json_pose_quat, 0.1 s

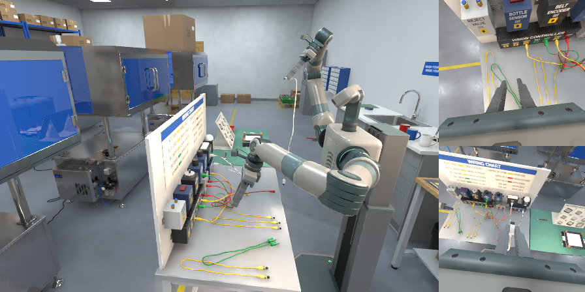R 321 -254 1516, 61 0 -79, 0 -100 0, 15. L 576 329 1058, 34 0 -94, 1 -100 0, 30. Base. Camera 542 1183 1623, 11 -93 -35, -99 -12 0
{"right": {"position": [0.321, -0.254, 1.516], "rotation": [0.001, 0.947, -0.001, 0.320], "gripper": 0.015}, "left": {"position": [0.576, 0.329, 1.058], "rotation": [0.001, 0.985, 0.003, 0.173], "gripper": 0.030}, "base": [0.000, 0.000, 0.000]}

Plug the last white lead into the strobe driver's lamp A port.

{"right": {"position": [0.322, -0.244, 1.549], "rotation": [0.003, 0.934, -0.001, 0.358], "gripper": 0.000}}
